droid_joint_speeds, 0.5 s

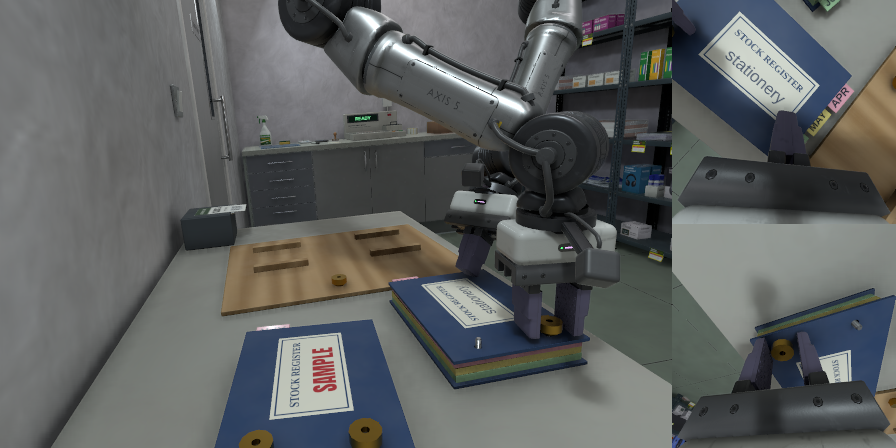R joints 31 -4 -18 30 7 -62 -131, 525 -140 900, 0 0 -100, -57 -82 1, 33. L joints 51 2 -132 59 36 -3 -150, 375 -71 903, 7 -59 -81, -99 -12 -1, 0. Torso joints 699. Base. Camera 725 -538 1119, -80 55 -25, 58 81 -7

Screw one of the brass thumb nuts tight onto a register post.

[0.03, 0.04, -0.18, -0.03, 0.15, 0.03, -0.93, 0.80, 0.00, 0.00, 0.00, 0.00, 0.00, 0.00, 0.00, 0.99, 0.000, 0.000, 0.000, 0.000]
